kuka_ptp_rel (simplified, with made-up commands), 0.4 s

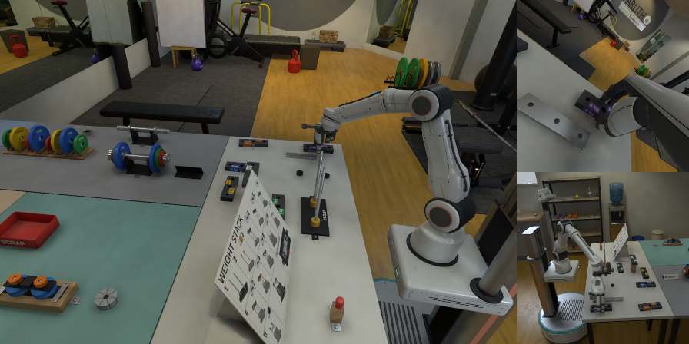R joints 43 23 100 -65 41 70, 482 -529 21, -2 -11 -99, 9 -99 11, 45, tips 24 59 175, 33 125 181, 4 125 179, -14 53 84, -30 54 77. Torso joints 408. Base. Camera 548 890 807, 14 -82 -56, -98 -18 3

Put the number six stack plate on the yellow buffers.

GRIP(29.0)
SET_thumb({thumb_x 1.6, thumb_y 6.4, thumb_z -3.7})
SET_index({index_x 5.3, index_y -6.8, index_z -0.6})
SET_middle({middle_x 3.3, middle_y -5.4, middle_z -0.6})
